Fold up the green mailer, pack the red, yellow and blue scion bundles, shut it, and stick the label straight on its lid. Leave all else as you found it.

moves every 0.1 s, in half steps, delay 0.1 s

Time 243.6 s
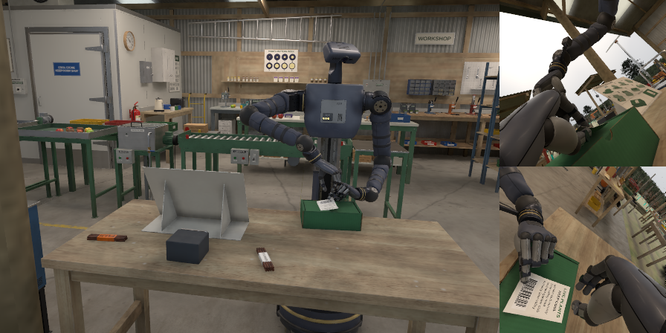C513 R590608619504600499597496474016t515531624i521562625m504562625r487562621l472564609e504536669 L597626641419547465543588519000t515459623i517448624m507455563r490457556l478458551e685601724

R497556526 L504500498500508500500
R497558526e500520506 L504500498
R498552521e503516503
R498540512e506520502 L501500498
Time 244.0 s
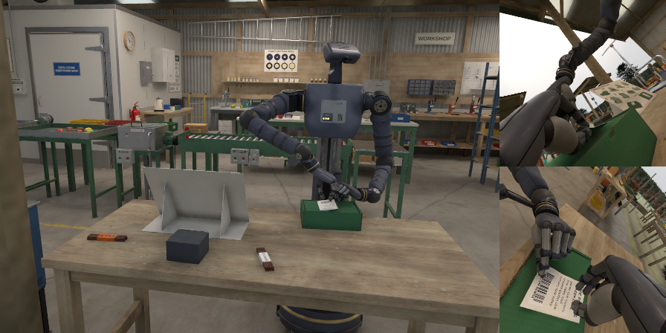C513 R589619624504600499597496474016t515531624i521562625m504562625r487562621l472564609e504541670 L598626640417547469544588517000t515459623i517448624m507455563r490457556l478458551e687601721

R499532504 L503500497
R500528500 L503500497
R500526500 L503500497
R500516500 Lt503493498
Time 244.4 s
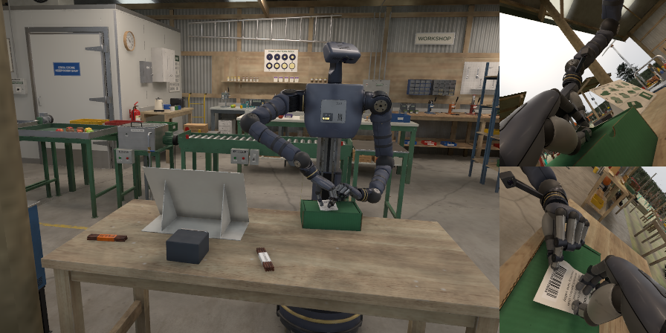C513 R589627625504600499596496474016t516531624i521562625m504562625r487562621l472564609e505546671 L599626640417547469544588517000t515460623i517448624m507455563r490457556l478458551e687601720

R500516500t499502500i500499500m500499500
R500516500502498501500t500506499i500497499m500498499 L500496500t503494498i501504498
Rt500510498i500495499m500497499 L500494500t502496499i500503499
L502494501t500499500i500501500
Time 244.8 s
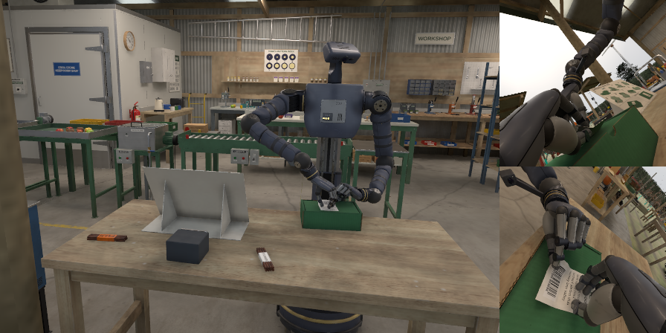C513 R589627625503600499597497475013t517532624i521560625m504560625r487562621l472564609e505546670 L599626640418547468544588517000t515460623i517448624m507455563r490457556l478458551e687601720

L502494501t500501500i500499500
Rt498495502i500505501m500503501 Lt500502500i500497500
Rt497492502m500504501 L500496500t501503500i500496500
Rt497491503i500506502m500505502 Li499496500
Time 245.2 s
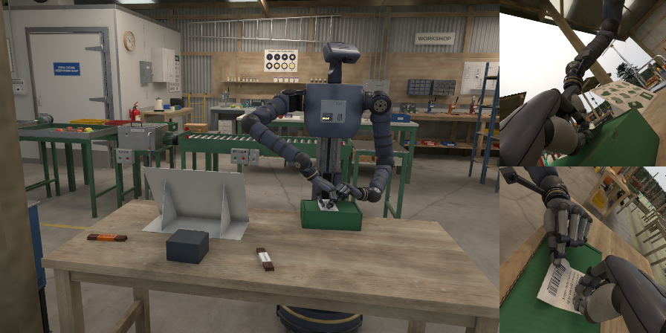C513 R589628625503600499597497475006t517538623i521558624m504559624r487562621l472564609e506546670 L599625640417547469544588517000t514463624i517447624m507455563r490457556l478458551e687601720

R500514503500500500500t497491502i500504501 L501498498
R497514503t497491502m500503501 Lt501499499
Rt497491502 L503500503
Rt497491502 L512496523
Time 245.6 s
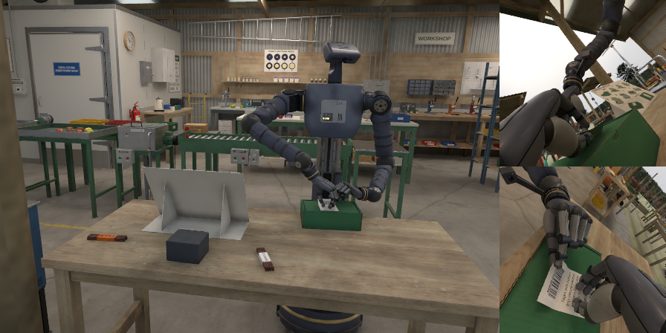C513 R589627625504600499597496475013t516535624i521563625m504562625r487562621l472564609e506546670 L599625640417547469544588517002t514467624i516444624m507455563r490457556l478458551e687601721

Rt497490502 L519492542e526488538
Rt495489502 L519494537t503495498
Rt494489502 L510496519t505493498
Rt493489502i500499500m500500501 Lt506493497
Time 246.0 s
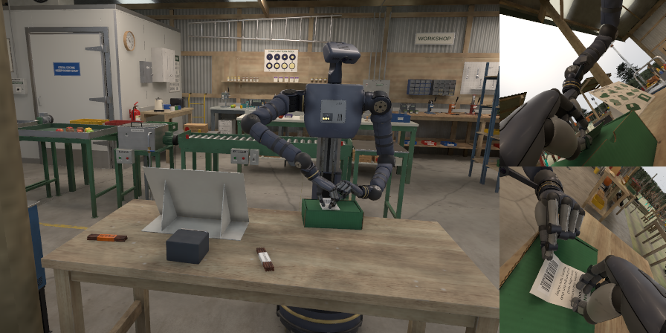C513 R590627625504600499597496475015t518534624i521564626m504564625r487562621l472564609e506546670 L601624646417547468544588517005t511469624i516444624m507455563r490457556l478458551e691599725

Rt492489502 Lt506492497
Rt492488502i500498500 Lt506492498
R491518498t491488502 Lt506492498
Rm499500500 L502498504503500500500
